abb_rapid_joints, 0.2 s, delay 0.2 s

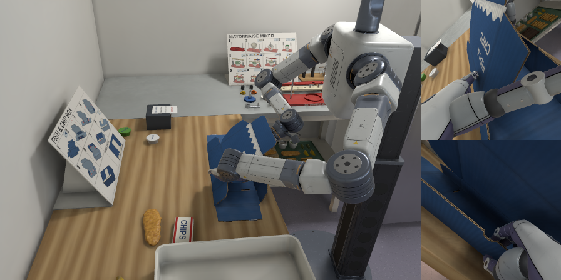R joints 47 21 -103 119 -11 -88 93, 383 36 13, 25 7 -97, 94 22 26, 0, tips 18 48 120, 24 61 122, 5 60 119, -13 100 121, -28 99 105. L joints 46 61 -66 96 102 -54 -63, 474 253 32, 1 -1 -100, -16 99 -1, 96, tips 122 -1 32, 23 -146 94, 4 -153 102, -18 -145 98, -40 -123 85. Torso joints 777. Base. Camera 498 1186 797, 4 -86 -51, -100 -5 1
T_ROB_R: MoveAbsJ [46.8,20.9,-102.7,118.7,-10.8,-88.3,92.6], vmax, fine, tool0;
T_ROB_R: g_MoveTo 0.0;
T_ROB_R: Set_thumb [18.0,48.1,120.4];
T_ROB_R: Set_index [23.6,60.7,121.8];
T_ROB_R: Set_middle [5.0,59.8,118.8];
T_ROB_R: Set_ring [-13.1,100.5,121.5];
T_ROB_R: Set_little [-27.6,98.7,105.3];
T_ROB_L: MoveAbsJ [45.7,61.4,-66.5,96.1,102.3,-53.8,-63.1], vmax, fine, tool0;
T_ROB_L: g_MoveTo 96.0;
T_ROB_L: Set_thumb [122.0,-0.8,31.9];
T_ROB_L: Set_index [23.4,-146.2,93.6];
T_ROB_L: Set_middle [4.2,-153.4,101.9];
T_ROB_L: Set_ring [-17.7,-144.9,97.7];
T_ROB_L: Set_little [-39.8,-123.1,84.9];
Set_torso [777.4];
Set_base [0.0,0.0,0.0];

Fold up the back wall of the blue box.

T_ROB_R: MoveAbsJ [46.8,20.9,-102.6,117.6,-8.7,-87.2,92.2], vmax, fine, tool0;
T_ROB_R: Set_thumb [20.4,73.4,104.7];
T_ROB_R: Set_index [21.5,47.1,116.6];
T_ROB_R: Set_middle [4.9,47.7,113.8];
T_ROB_R: Set_ring [-13.4,99.8,121.8];
T_ROB_R: Set_little [-27.7,99.6,105.0];
T_ROB_L: MoveAbsJ [46.2,60.5,-66.4,94.6,101.9,-55.1,-63.4], vmax, fine, tool0;
T_ROB_L: Set_thumb [121.6,-0.2,31.7];
T_ROB_L: Set_index [26.7,-142.8,97.3];
T_ROB_L: Set_middle [4.1,-153.5,101.5];
T_ROB_L: Set_ring [-17.7,-144.3,97.8];
T_ROB_L: Set_little [-39.9,-123.1,84.9];
Set_torso [776.5];
Set_base [0.0,-0.1,0.0];
